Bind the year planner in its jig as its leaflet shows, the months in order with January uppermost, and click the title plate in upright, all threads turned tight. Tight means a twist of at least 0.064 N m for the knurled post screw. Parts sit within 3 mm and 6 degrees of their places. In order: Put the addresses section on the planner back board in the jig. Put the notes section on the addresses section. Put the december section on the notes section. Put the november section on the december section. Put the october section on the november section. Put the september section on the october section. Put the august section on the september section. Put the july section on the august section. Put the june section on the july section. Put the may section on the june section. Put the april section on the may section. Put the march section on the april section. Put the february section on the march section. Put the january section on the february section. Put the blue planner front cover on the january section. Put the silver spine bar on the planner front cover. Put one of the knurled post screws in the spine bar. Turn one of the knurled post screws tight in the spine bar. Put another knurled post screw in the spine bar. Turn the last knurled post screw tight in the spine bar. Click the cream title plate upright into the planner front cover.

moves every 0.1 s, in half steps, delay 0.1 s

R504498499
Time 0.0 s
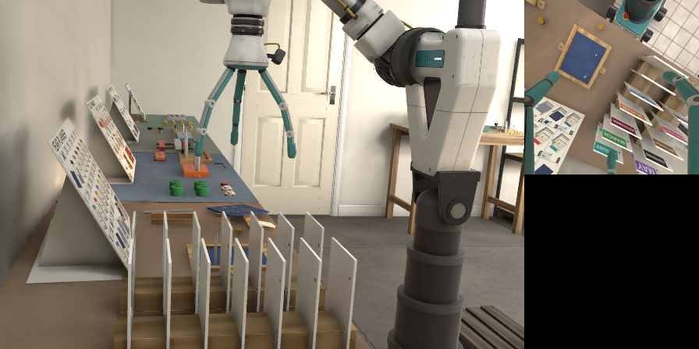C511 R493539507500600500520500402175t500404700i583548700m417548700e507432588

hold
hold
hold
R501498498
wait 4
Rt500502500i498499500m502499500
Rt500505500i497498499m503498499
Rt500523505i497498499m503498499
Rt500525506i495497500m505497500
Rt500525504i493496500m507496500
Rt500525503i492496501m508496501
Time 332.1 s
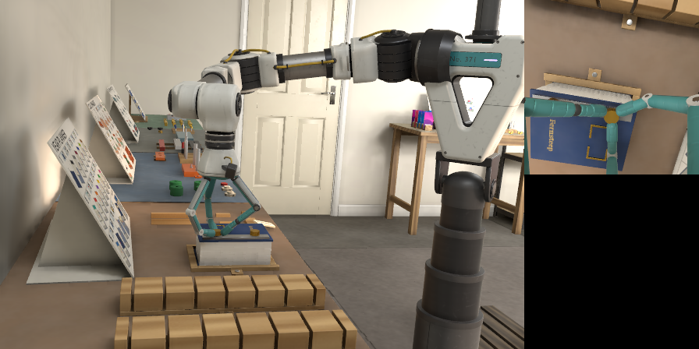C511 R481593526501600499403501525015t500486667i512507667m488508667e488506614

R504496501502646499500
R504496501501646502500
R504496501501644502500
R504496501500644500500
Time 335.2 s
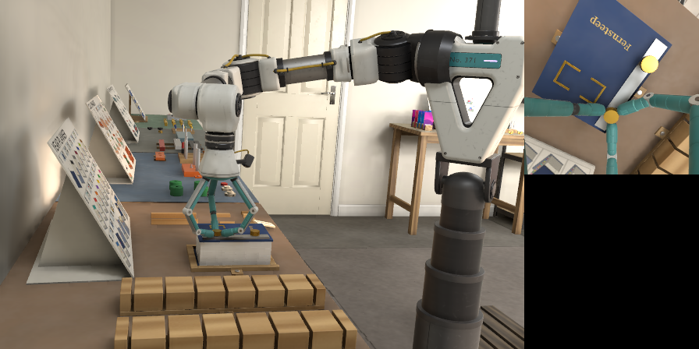C511 R481593526501600500527499404020t500483667i514508667m486509667e488510614

R504496501500494500500
R504496501500454500500
R502496501498410501500
R502496501498376501500
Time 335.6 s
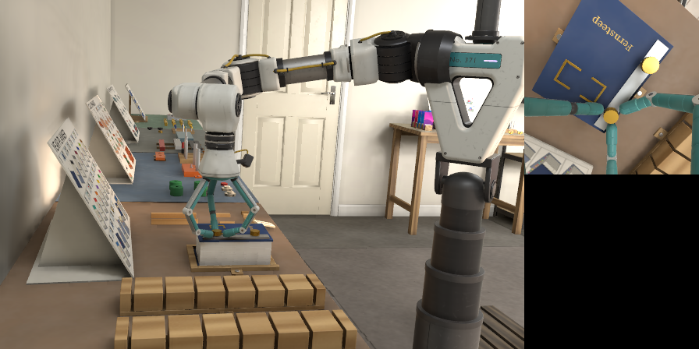C511 R481593526501600500533499406025t500481667i516509667m484510667e488510614

R502498501499362502500
R502498501499358502500i500501500e499492496
R502498499499356502500
R502496499500356500500
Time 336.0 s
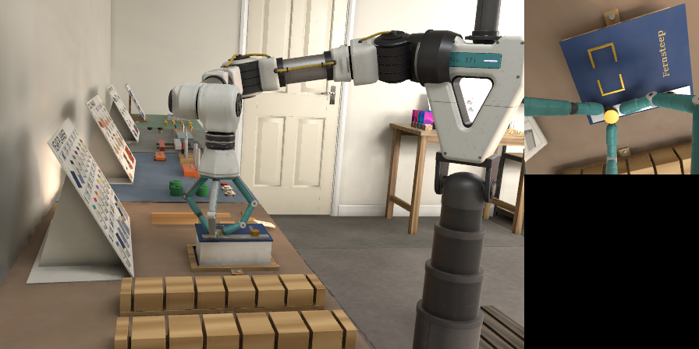C511 R481593526501600499588499453025t500481667i516509667m484510667e488509614

R502496501500354500500
R504496501500354500500
R504498501498354501500
R504498501498356501500
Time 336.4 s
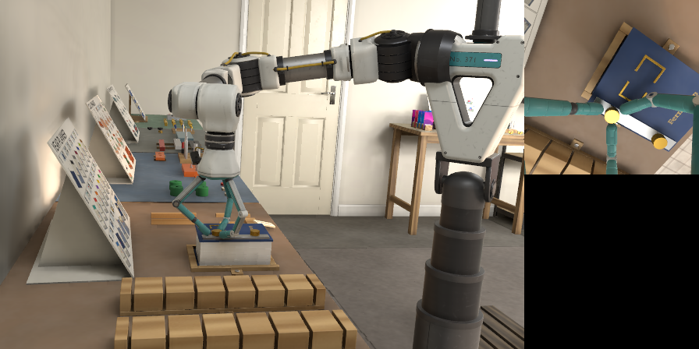C511 R481593526501600500594499534025t500481667i516510667m484510667e488508614

R502498501498356501500
R502498501498356501500e498492501
R502496501498354501500
R502496501498354501500
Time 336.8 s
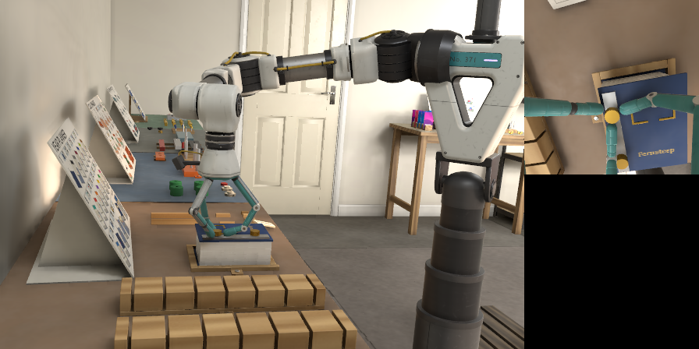C511 R481594526501600500539500592025t500481667i516510667m484510667e488508614

R502496499498354501500
R502498499498356501500
R502498499499356502500
R502496501499356502500
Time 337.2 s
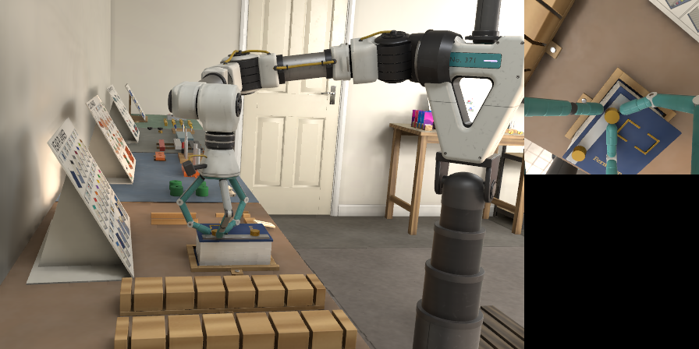C511 R481593526501600499457501590025t500481667i516510667m484510667e488507614

R502496501501354502500
R502496501500354500500e499492496
R504498499500354500500
R504498499500356500500
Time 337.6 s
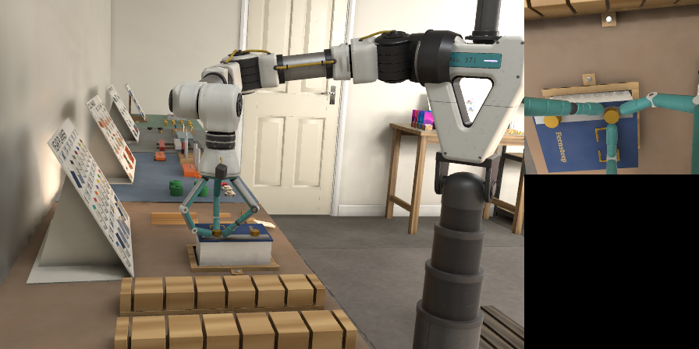C511 R481593526500600500404500529025t500481667i516510667m484510667e488506614

R504498501498356501500
R502498501500356500500
R502496501500362500500
R502496501500400500500
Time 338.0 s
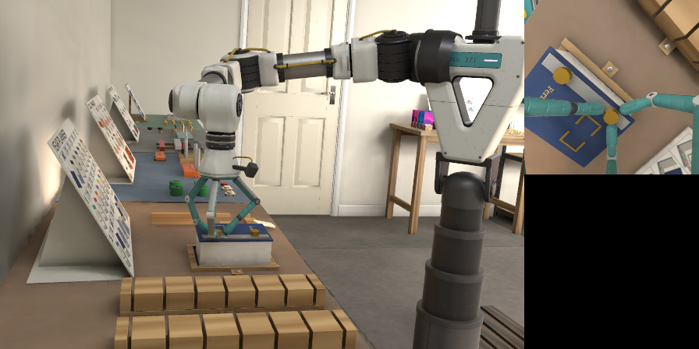C511 R481593526500600499414500449025t500481667i516510667m484510667e488506614

hold
hold
R502498501500494500500
hold
